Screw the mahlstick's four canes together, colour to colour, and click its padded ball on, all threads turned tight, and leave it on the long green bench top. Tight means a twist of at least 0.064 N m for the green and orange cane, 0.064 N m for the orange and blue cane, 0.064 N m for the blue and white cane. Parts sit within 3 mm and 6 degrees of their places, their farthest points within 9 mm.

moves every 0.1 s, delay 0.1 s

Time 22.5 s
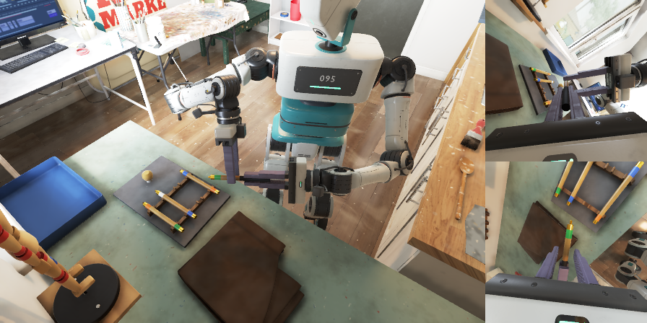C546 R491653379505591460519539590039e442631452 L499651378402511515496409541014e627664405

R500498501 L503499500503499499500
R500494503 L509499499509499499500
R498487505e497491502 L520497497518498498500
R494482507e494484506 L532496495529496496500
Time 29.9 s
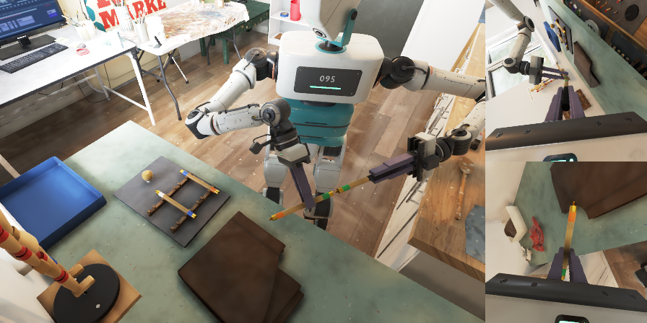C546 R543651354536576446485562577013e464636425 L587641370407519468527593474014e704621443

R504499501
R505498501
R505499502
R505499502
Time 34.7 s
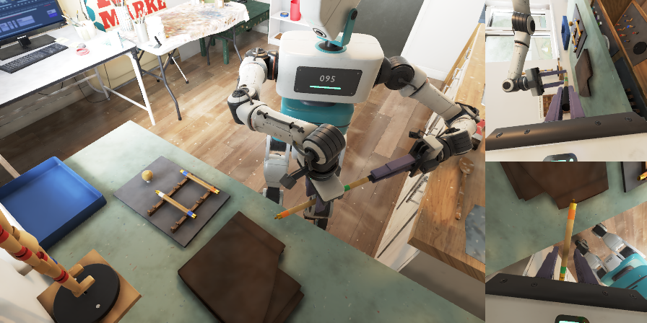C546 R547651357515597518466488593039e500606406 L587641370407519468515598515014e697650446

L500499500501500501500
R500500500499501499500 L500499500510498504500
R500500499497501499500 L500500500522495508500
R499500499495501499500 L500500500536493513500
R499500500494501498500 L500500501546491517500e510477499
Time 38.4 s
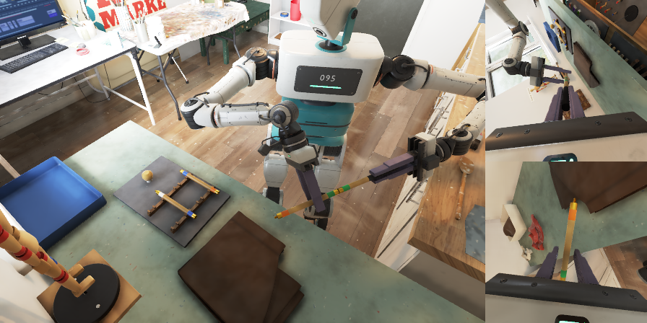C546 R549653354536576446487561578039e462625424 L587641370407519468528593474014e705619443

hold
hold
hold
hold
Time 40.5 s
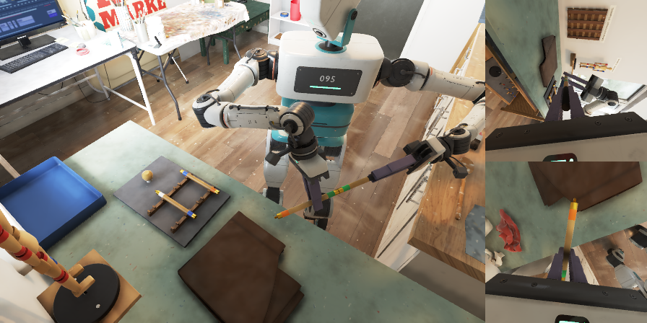C546 R548654355528593478475530592013e474616415 L587641370407519468488403478014e704624444

R500500501506499502500 L499500501449511483500
R500500501507499502500 L499500501449511482500
R500500501507499502500 L499500500449511482500
R500500501507499503500 L500500500449512482500
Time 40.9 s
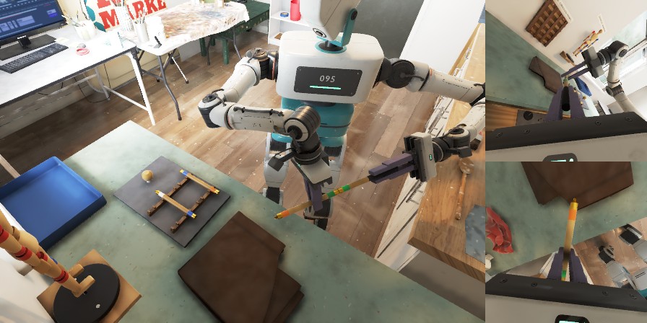C546 R548654356526596488472519594013e479614412 L587641370407519467465423553014e704626444

R500500501507499503500 L500500501448512482500e498512501
R500500501507499502500 L499500501448511482500
R500500500506499502500 L499500501449511482500
R500499501506500503500 L499500500449511482500
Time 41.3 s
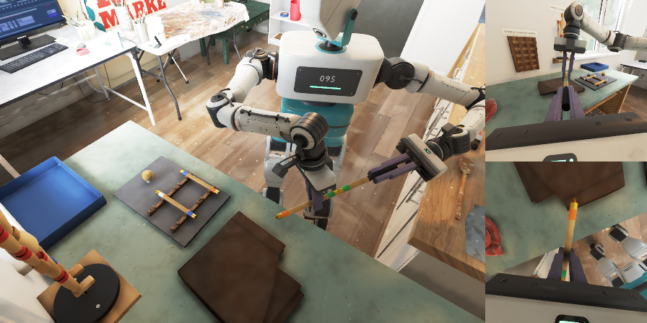C546 R548654356522597499469508595013e485612410 L587641370407519468466494594014e703631445

R500499501507500503500 L500501500449511483500
R500500501507499503500 L500501500449511483500
R500500500507499502500 L499500500449511482500
R500500501506500502500 L499500500450510483500
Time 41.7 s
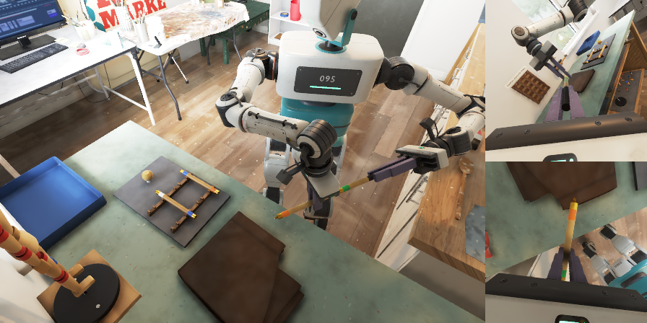C546 R548654357518598510467497594013e492610408 L587641370407518468489568572014e701641446

R500499501505500502500 L499500500459509486500
R500499501504500501526 L500500500471506490500
L499500500484503495500
hold
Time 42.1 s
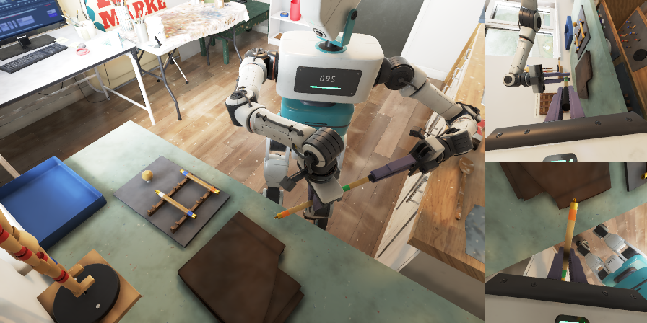C546 R548654357515597518466488593013e499608406 L587641370407519468513597520014e697650446

L500499500
hold
hold
hold
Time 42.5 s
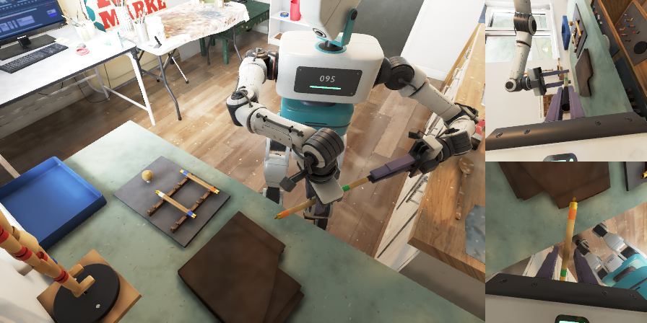C546 R548654357516597518466488593039e499608406 L587641370407519468514598515014e696651446

R500500499499500500500 L500499500511498504500
R500500499497501499500 L500499500523495508500e507486499
R500500499495501498500 L500500500536493513500
R500500499493501498500 L499500501546491516500
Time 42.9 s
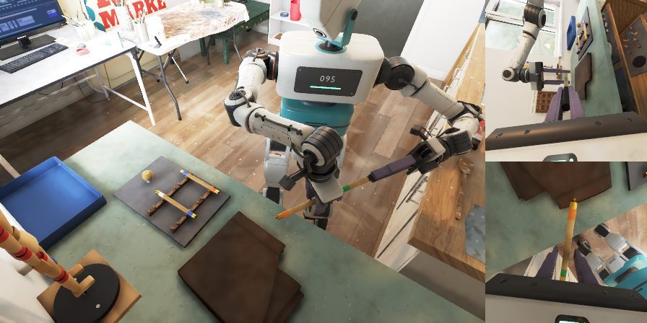C546 R548654357517597515467491594039e497608407 L587641370407519468506592538014e698648446

R500500499493502498500 L500500500550490518500
R500500499493502498500 L500499500551490518500
R501501499493501497500e482502505 L500499499551490518500
R501500499493501497500 L500500499551489518500
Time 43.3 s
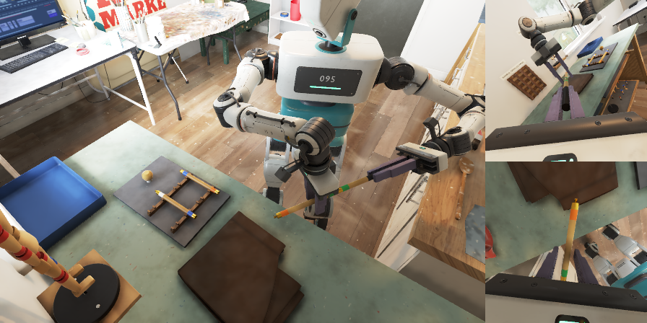C546 R548654356520598503469504595039e488611409 L587641370407519469475529592014e702636445

R500500499494501497500 L500500500551489518500
R500500499494501498500 L500500501551490518500
R500500499493502498500 L500500500551490518500
R501499499493502497500 L500500500551489518500
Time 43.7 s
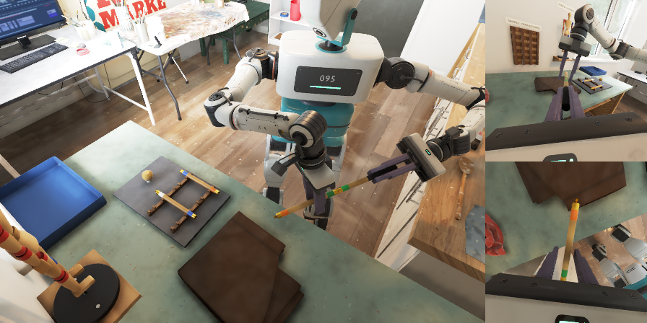C546 R548654356524597492471515595039e481612411 L587641370407519468463450579014e704629444

R500500499493501497500 L500499500551489518500
R500500499493501498500 L500499500551490518500
R500499498493501498500 L500500500552490518500
R501499499494501497500 L500500500552490518500
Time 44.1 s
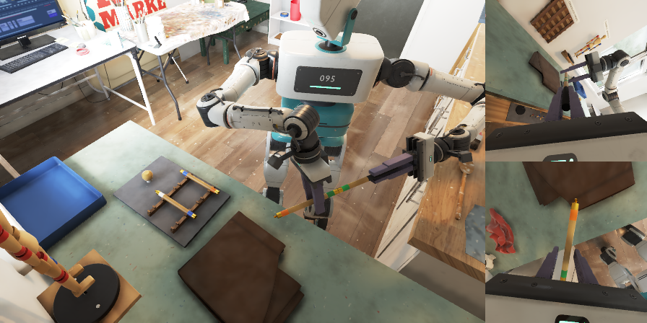C546 R548654355527594481474526593039e476615414 L587641370407519468476404513014e704625444

R501500499494501497500 L499500500551490518500
R500500499493502498500 L500500500551489518500
R500499499493502498500 L500499500551489518500
R500499499493501497500 L500499500551490518500
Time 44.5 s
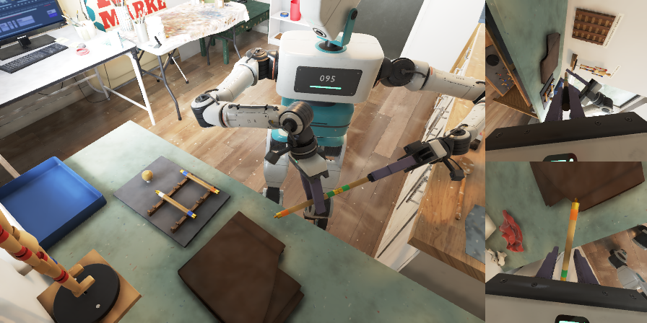C546 R548653355529591472477535591039e472616415 L587641370407519468501415447014e704623443

R500500499493501497500 L499500500552490518500
R500500499493501498500 L500500500552490518500
R501500499493501498500 L500499500551490518500
R501500499493502497500 L500500500551489518500
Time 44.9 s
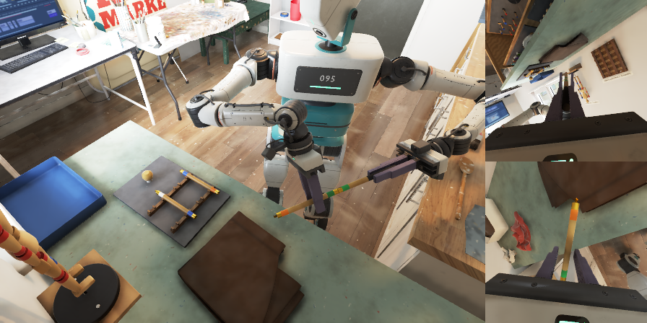C546 R548653354532587462480545587039e468619418 L587641370407519468528480406014e704621443

R500499499493502497500 L499500500551489518500
R500499499494501498500 L499499500552490519500
R500499499494501498500 L500499500552490519500
R500499499493501498500 L500500499550490518500
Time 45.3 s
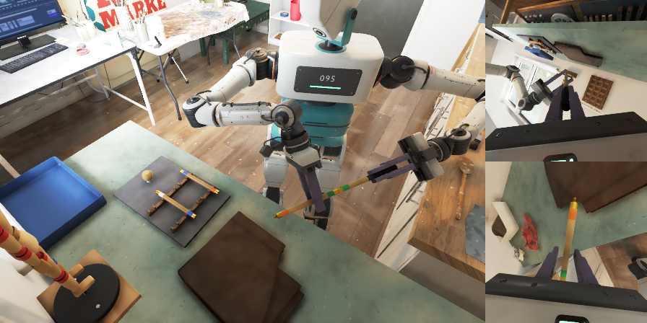C546 R549653354534581453483555582039e464621421 L587641370407519468536558427014e704620443

R500499500494501498500 L500500500540492514500
R500500500496501498500 L500500500529494510500
L500499500516497506500
L499500500
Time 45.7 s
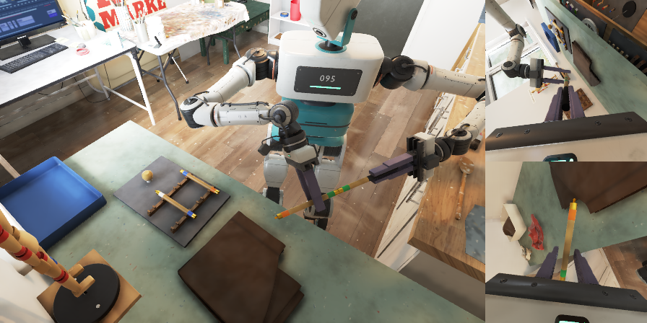C546 R549653354536576446486561578039e461624424 L587641370407519468528592473014e704619443

hold
R500500500500500500469
L500499500
hold
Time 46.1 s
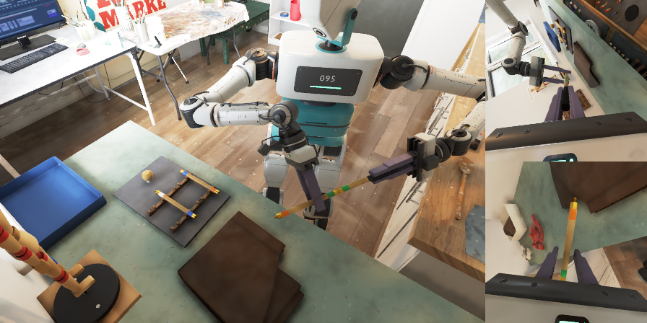C546 R549653354536576446486561578037e461624424 L587641370407519468527593474014e704620443

hold
hold
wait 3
R500500500502500501500 L499500500489502497500
R500500500503500501500 L499500500477505492500
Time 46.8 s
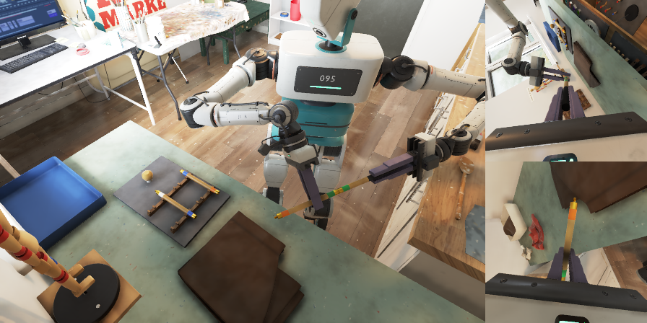C546 R549653354536576446486561578013e461624424 L587641370407519468528593474014e704620443

R500501500505499501500e505492495 L500499500464507488500
R500501501506499502500 L500499500454509484500
R500501501507499503500 L500499500450510483500
R499501501507499502500 L500499500449511483500
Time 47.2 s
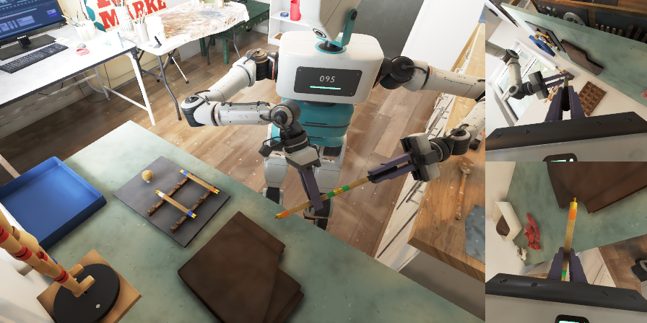C546 R549653354535581452483556581013e463621422 L587641370407519468537562431014e704620443

R499501501507499502500 L499500500448511483500
R499500500507499502500 L499499500448511483500
R500500500507499502500 L500499500448511483500
R500501501507499502500 L500499500448511482500
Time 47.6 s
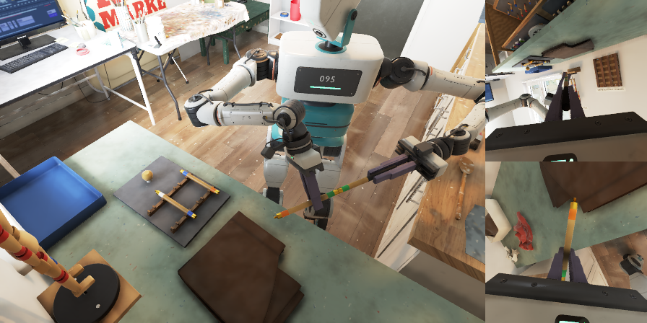C546 R549653354532587463479544587013e468618418 L587641370407519468527476407014e704622443

R499501501507499502500 L499499501448511482500
R499500501507499502500 L499500501449511483500
R499500500507499503500 L499500500449511483500
R500500500507499503500 L500500500448511482500
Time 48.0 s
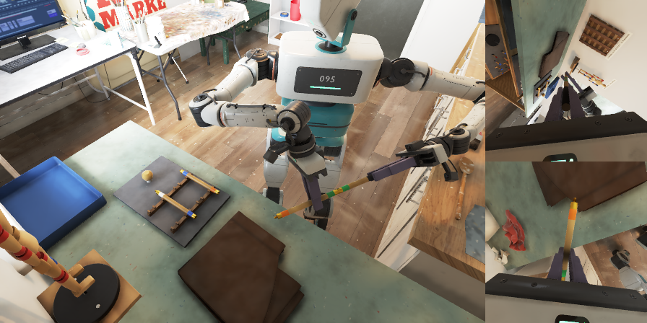C546 R548653355530592474476534591013e472616415 L587641370407519467500413451014e704624443

R500500501506499502500 L500500501448511482500
R499500501506500502500 L499500501449511482500
R499500501507500502500 L499500501449511482500e499505500
R500500500507499503500 L500500500449511482500
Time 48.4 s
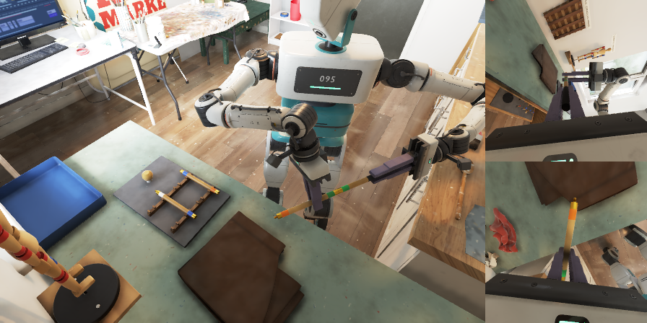C546 R548653356527595482473525593013e476615414 L587641370407519467475405517014e704625444

R500500500507499503500 L500500500449511482500
R500500501507499502500 L500500501449511482500
R500500501506500502500 L500500501448511482500
R500500501506500503500 L500500501448511482500
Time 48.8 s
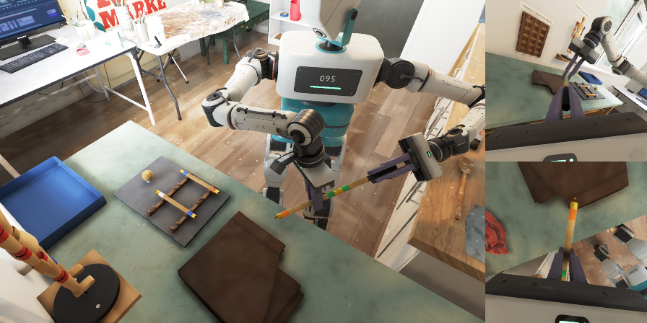C546 R548654356524597494470513594013e482612411 L587641370407518467463454580014e704629444

R500500501507499503500 L500500500449511482500
R499500501507499503500 L499500500449511482500
R499500500507500503500 L499500500449511482500
R500500501507500502500 L500500500449511482500e493521501
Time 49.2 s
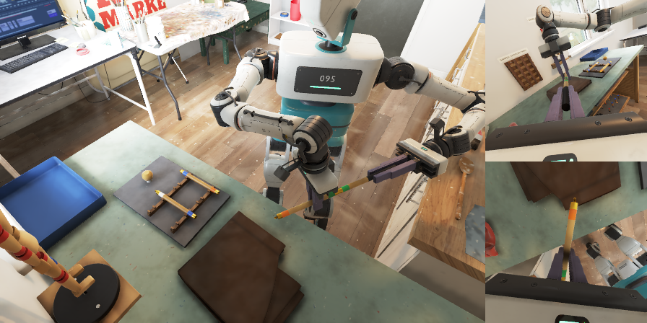C546 R548654356520598504468502595013e488610409 L587641370407518468475534591014e702636445

R500500501507499502500 L500500501448511482500
R499500501507499503500 L499500501450510483500
R499500501506500502500 L499500500459509486500
R500500501504500501500 L500499500470507490500
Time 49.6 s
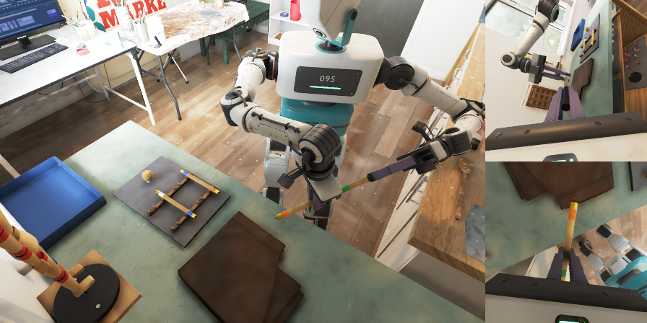C546 R548654357517598515466492594014e496608407 L587641370407519468504590543014e699646446

L499499500483503495500
L499499501494501499500
hold
hold
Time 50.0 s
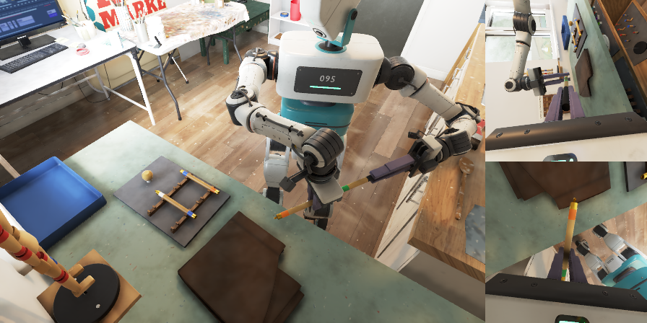C546 R548654357516597518466488593013e499608406 L587641370407519468515598515014e697650446

hold
hold
R501500500500501500526
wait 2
R500500500
hold
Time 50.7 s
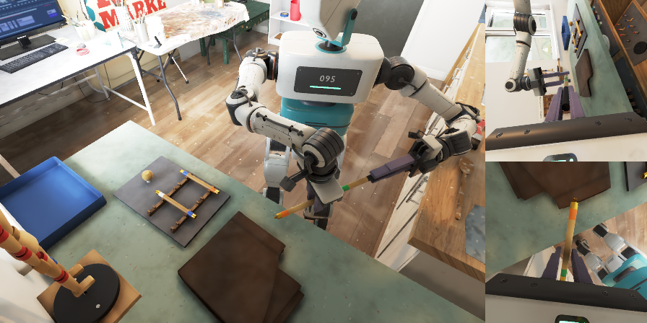C546 R548654357516597518466488593037e499608406 L587641370407519468514598515014e697650446

hold
R500498500 L501500500503499501500
R499496499 L501500500508498503500
R497491498 L501500501517497506500
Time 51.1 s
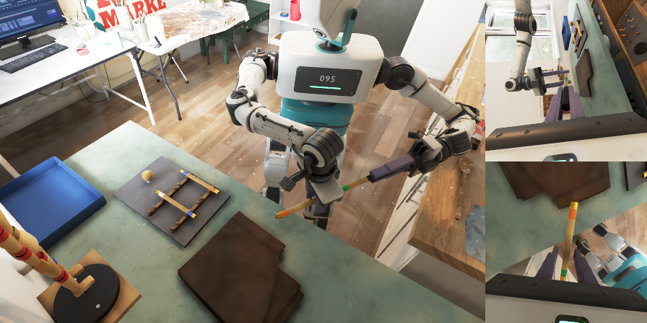C546 R548653357516597518466488593039e499608406 L587641370407519468514598517014e697650446

R495485498 L501500502529495510500
R490482500500500501500e497485503 L501501503539493513500
R483482502499502502500e487481505 L500501506545492515500
R473484506497507504500e471481509 L500503508546493515500
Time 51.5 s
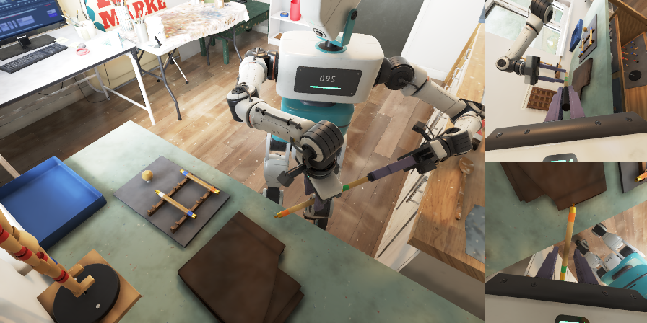C546 R545648357515597518467488593039e499603407 L587641371407519469499583555014e699644446

R465488511495512506500e458483514 L500504510546495513500
R460494515494515507500e451484520 L500504511543497511500
R459499517493517507500e452489522 L499504510537497508500
R459502518492518508490e454493526 L499505510533497506500
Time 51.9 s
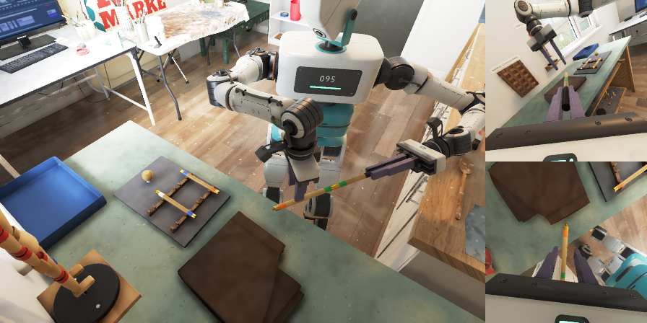C546 R529643362508599507486494599039e477595416 L587643376405521476481521596014e703634446

R458505520492518507500 L499504511531498506500
R458506521492517506500 L499504511530498505500
R457509523492517506500 L499505511529497504500
R456511524491517505500 L499505511528497504500
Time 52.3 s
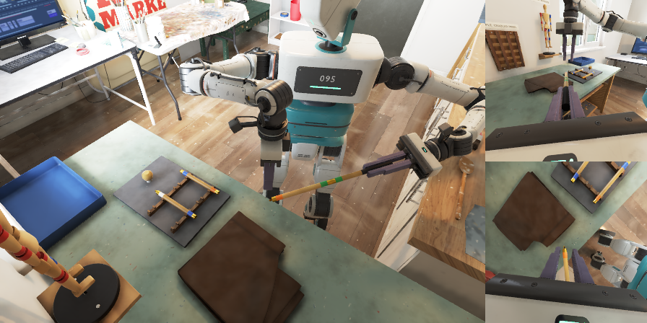C546 R513644369499600495510505599029e463595425 L587645380404524482477479595014e704631446

R456512525491516504500 L499505511527496504500
R457513525491515504500 L499504510526495504500
R458515526492514503500 L499504510525495503500
R459517527492513502500e473511548 L499504508526495503500
